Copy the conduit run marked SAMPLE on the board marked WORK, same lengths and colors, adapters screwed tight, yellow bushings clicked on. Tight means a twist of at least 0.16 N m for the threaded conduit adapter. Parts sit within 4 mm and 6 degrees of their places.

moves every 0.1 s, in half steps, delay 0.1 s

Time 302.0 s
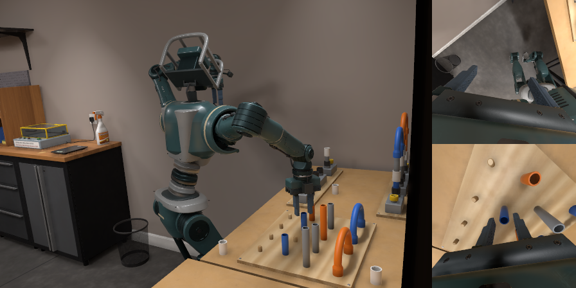C512 R568635548499600500597501524039e522541502 L499549715500600500525500403110e426506726

R500530500
R498518499
hold
R500502500
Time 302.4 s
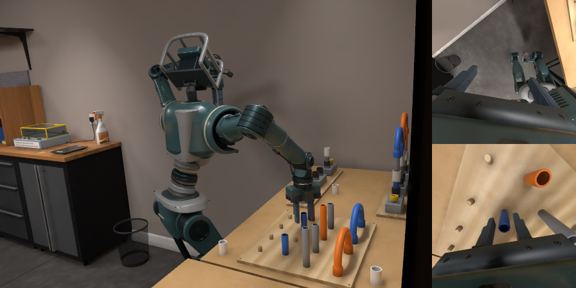C512 R568641548499600500597501524039e526542503 L499549715500600500525500403110e426506726

hold
hold
R500500500500500500461
hold
hold
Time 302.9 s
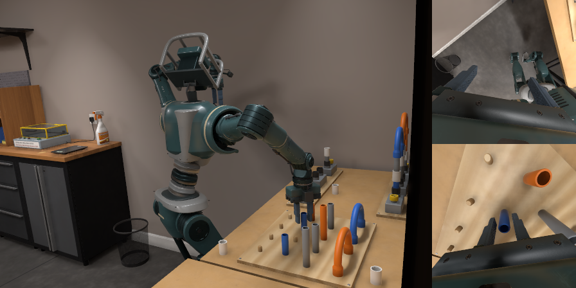C512 R568641548500600500597500524030e526543503 L499549715500600500525500403110e426506726

hold
hold
hold
R500496500
R500474500
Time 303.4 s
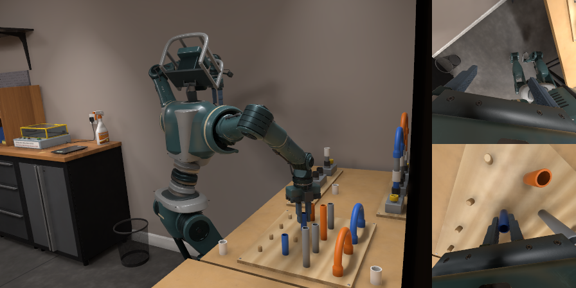C512 R568641548500600500597500524020e526543503 L499549715500600500525500403110e426506726

R501448503
R507428520e472494494
R515422538
R525434561500500500500
